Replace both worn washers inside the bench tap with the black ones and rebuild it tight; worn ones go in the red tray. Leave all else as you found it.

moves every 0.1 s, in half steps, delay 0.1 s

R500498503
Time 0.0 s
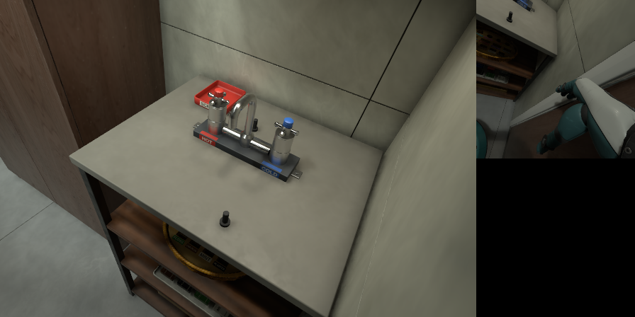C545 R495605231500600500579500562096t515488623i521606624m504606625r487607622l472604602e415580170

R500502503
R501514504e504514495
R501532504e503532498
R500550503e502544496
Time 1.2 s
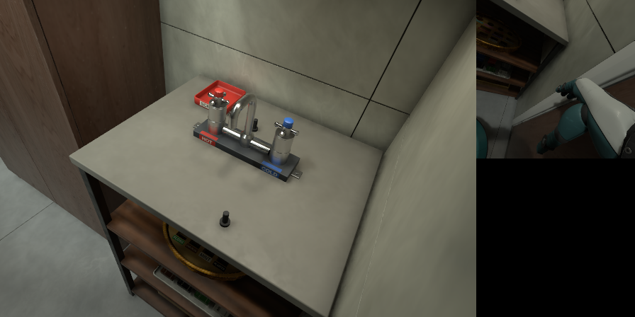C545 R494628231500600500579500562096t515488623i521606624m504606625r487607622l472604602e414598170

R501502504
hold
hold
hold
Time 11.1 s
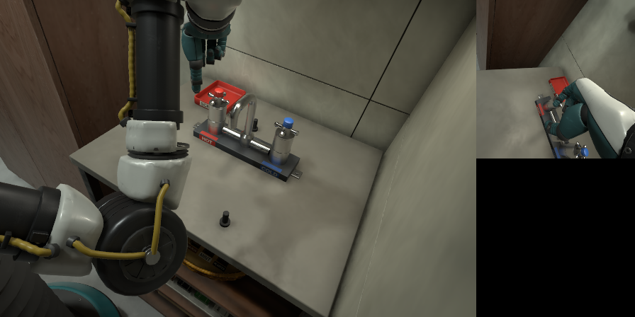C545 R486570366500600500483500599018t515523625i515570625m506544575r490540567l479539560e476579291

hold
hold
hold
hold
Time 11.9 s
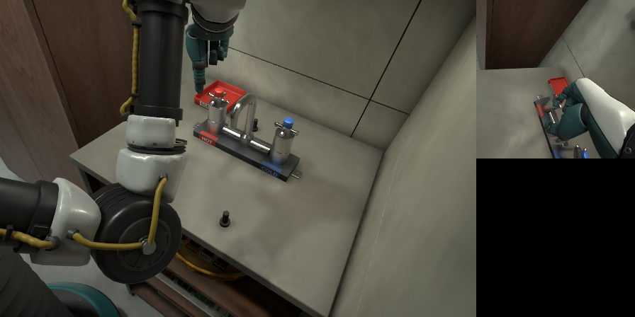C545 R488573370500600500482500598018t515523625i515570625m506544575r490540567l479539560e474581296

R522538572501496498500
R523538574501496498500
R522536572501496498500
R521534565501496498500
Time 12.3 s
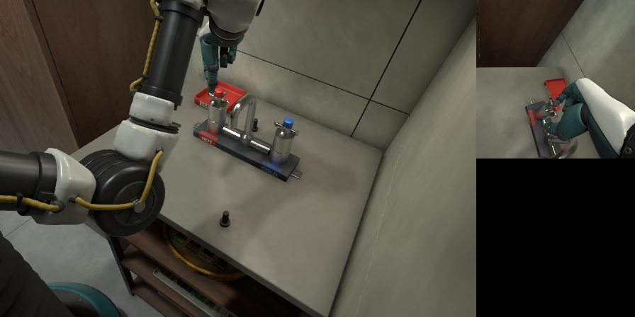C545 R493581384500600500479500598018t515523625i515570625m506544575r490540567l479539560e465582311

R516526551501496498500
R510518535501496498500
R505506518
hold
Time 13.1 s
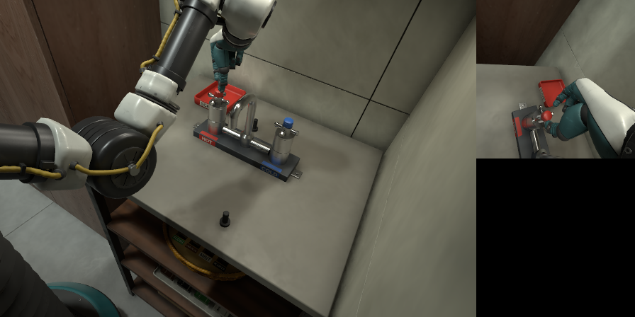C545 R497587396500600500475500597018t515523625i515570625m506544575r490540567l479539560e461578321

R499522497t500506500i500495500
R497528497
R497522497t500506500i500495500
R496512498t500505500i500494500
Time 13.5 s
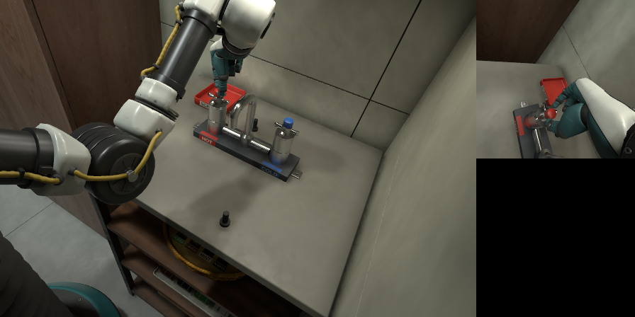C545 R497592396500600500476500597011t515528625i515566626m506544575r490540567l479539560e461580319

Rt500504500
Rt500502500i501494500
Rt502516495i503484495m500500498r500500498l500500498
Rt504532486i506469485m500500497r500500497
Rt506543475i509459474m500500497l501500497
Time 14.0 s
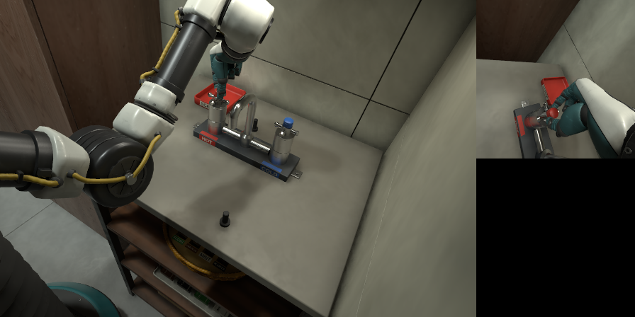C545 R497594396500600500476500597006t515532625i516561626m506544574r490540565l479539559e460581319

Rm500500497r500500497
Rt506543476i509459475m500500497r500500497l501501497
Rm500500497r500500497
Rm500500497r500500497l500500498
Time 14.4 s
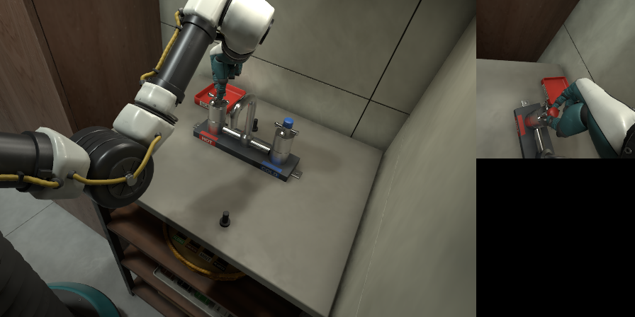C545 R497594395500600500476500597004t516533624i515561625m506544570r491540562l479540556e460581319

R497494501500500500500m500500497r500500497l500500498
hold
R497492501m500500497r499501498l500501498
hold
R497492501500500500500
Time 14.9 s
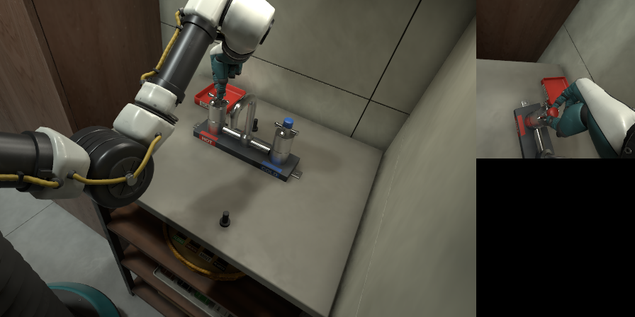C545 R497594396500600500475500597005t516533624i515561625m506544566r490540558l479540553e460581319

Rm500501498r500501498l500501499
hold
R496488500
R496480500m500500499r500502499l500500499
R497472501
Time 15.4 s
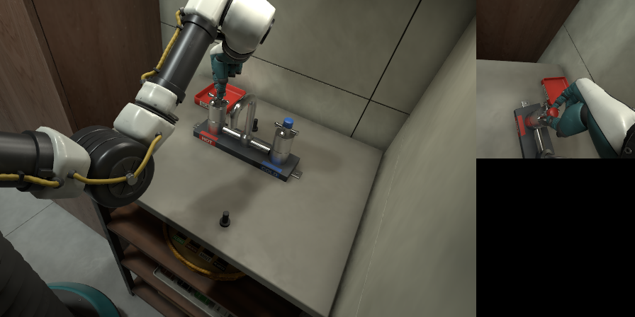C545 R497593396500600500475500597005t516533624i515561625m507545563r490541556l478542551e461580319

R498474499
R496478498
R496478498
R498482499
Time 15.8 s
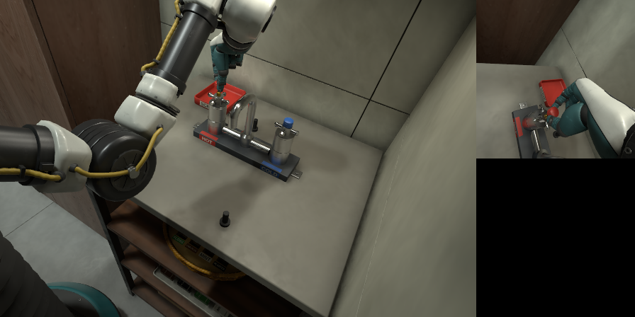C545 R497589396500600500475500597005t516534624i515562625m507545563r490543556l478541551e461579320

Rt505541478i509457474
hold
R496496498
hold
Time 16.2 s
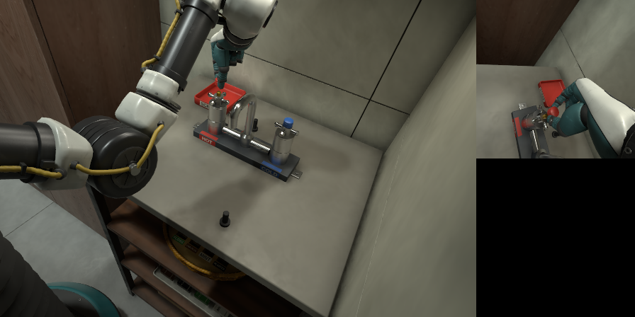C545 R497587396500600500475500597004t515535624i516563626m507545563r490543556l478541551e462578321

R494496499t506537480i508459476
R482498511t505530486i507465482
R463498523t504526489i505469486
R437504526t504523491i505472488
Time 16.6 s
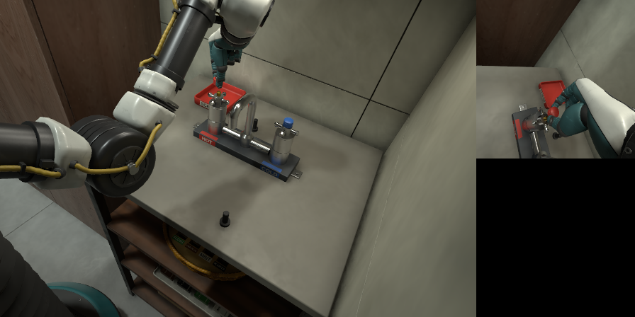C545 R495587397500600500475500597005t515534624i515562625m507545562r490543556l478541551e461578321

R421512519t503522492i504475490
R418530498t503520493i504476491
R426546475t503519493i499478491
R445564462t508518494i493480491
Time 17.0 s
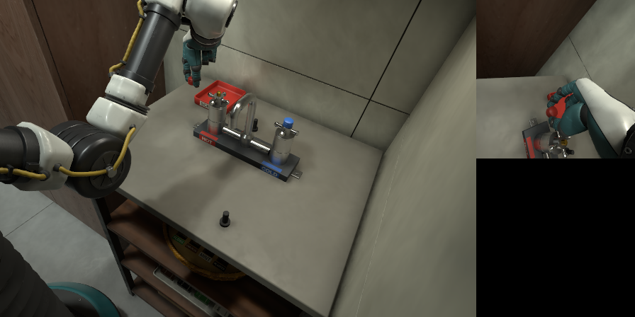C545 R481592399500600500476500597003t510534623i524560626m507545562r490543556l478541551e450584324

R460576462t511519494i498480492
R477588470t509520494i503483494
R485588480t504520494
R490580489t499519494
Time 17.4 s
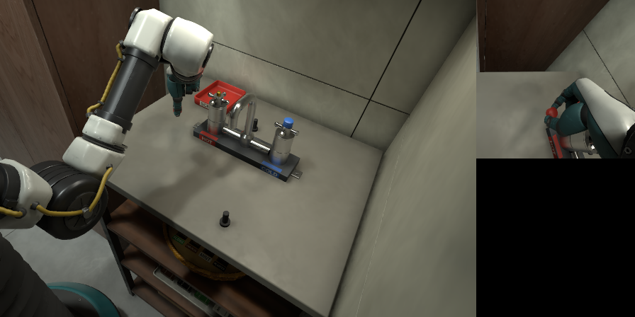C545 R474609393500600500476500597006t520532625i516561626m507545562r490543556l478541551e442596314

R494564495
R496544498t498518494
R498528499
R498518499
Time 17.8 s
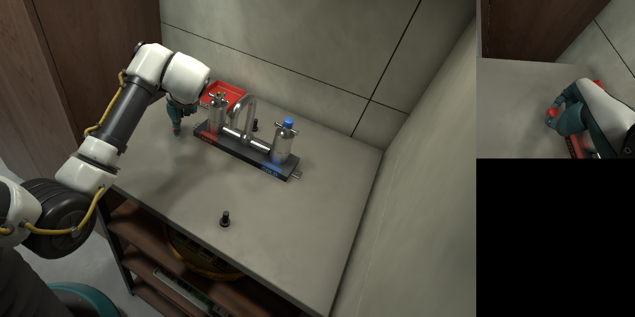C545 R473621392500600500476500597006t518532625i516561626m507545562r490543556l478541551e439600309

R498516499t500514496i501486496
R498508499500496500500t500505499i500495499
R498500499500494500500t500499500i500501500
Rt501497500i501503500
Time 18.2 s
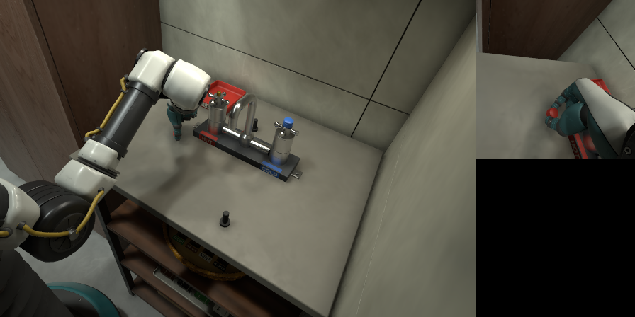C545 R473624392500600500474500597007t517531625i515562626m507545562r490543556l478541551e439601308

Rt501495500i501505500
Rt499492499i500509499m500499505r500498504l500499504
Rt498492499i499510499m500498507l500499503
Rt498495499i499508499m500498508r500498507l501498505
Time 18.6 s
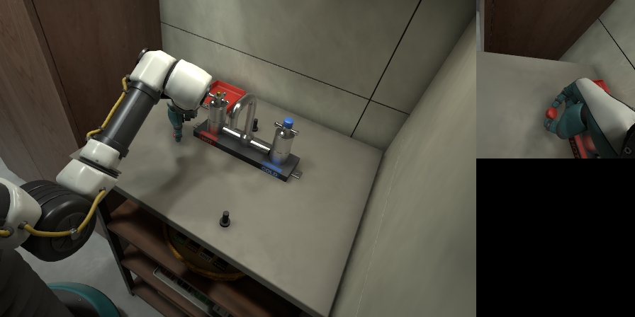C545 R473624392500600500473500596017t517525625i516569625m507544565r490542558l478541553e439601308

Rt498499500i499501500m500500506l501500503
Rt499505500m500501505r500499506l501499505
R498498499t500512498i501491499m500501501r500500502l501500502
Rt501517496i502486497m500500497r500501498l500500499
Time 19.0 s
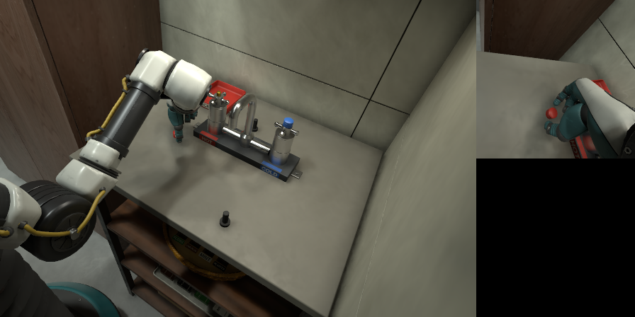C545 R473624392500600500473500596019t515524624i515572625m507544573r490540565l479539558e439601308

Rt501515496i502485496r500500497l501500497
Rt500491502i499505502m500500502r500500502l500500502
Rt499488502i498507502m500500502r500500502l500500502
Rt499487502i498508502m500500502r500500502l500500502
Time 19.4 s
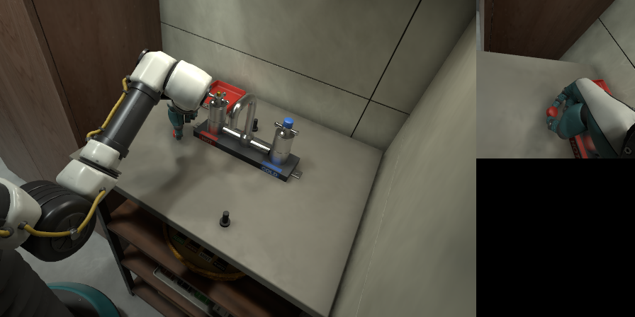C545 R473625392500600500473500596010t515529623i516566624m507543572r490540564l479539558e439601308

Rt500494501i499508501m499500502r500500501l500500501
R498482499t500499500i499507501
R498460499m500500501
R500430500i500501500
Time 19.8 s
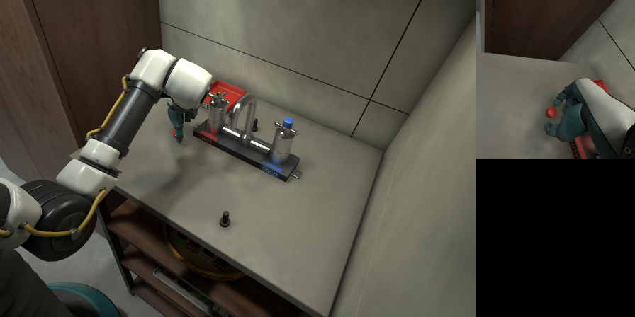C545 R473623391500600500473500596023t515521624i514575626m506543574r490540566l479539559e439601308

R503406499i500497499
R516396503
R532398506
R549408507i500499500
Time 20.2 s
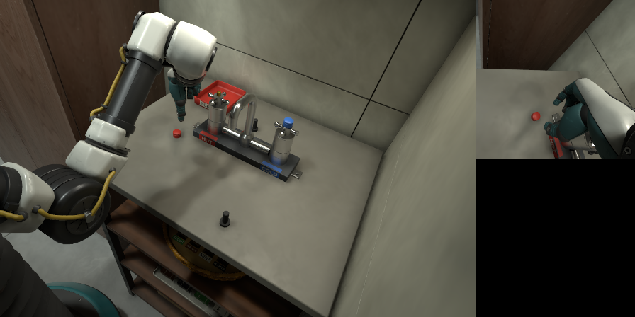C545 R476605392500600500473500596022t515521624i515573625m507543574r490540566l479539559e444596312

R564416509
R572434511500502500500
R577448513
R563474511
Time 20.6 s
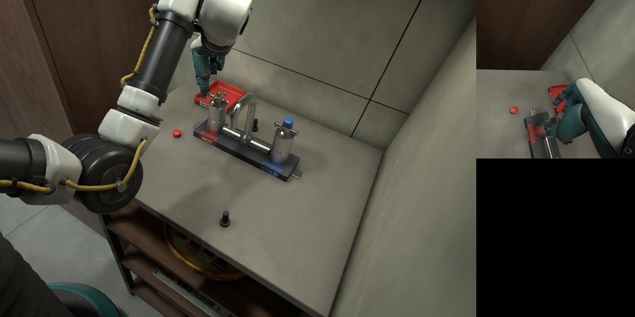C545 R489590394500600500474500596022t515521624i515572625m507543574r490540566l479539559e456585318

R541498507
R517510501501502498500
R504504500
hold
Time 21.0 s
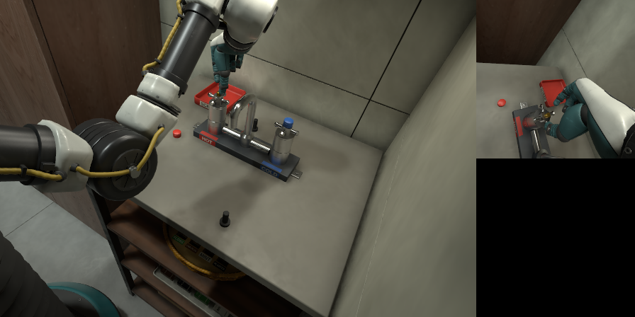C545 R498589396500600500474500597022t515521624i515572625m507543574r490540566l479539559e462578320

hold
R496514500
R496532500t500504500i500495500
R496540500
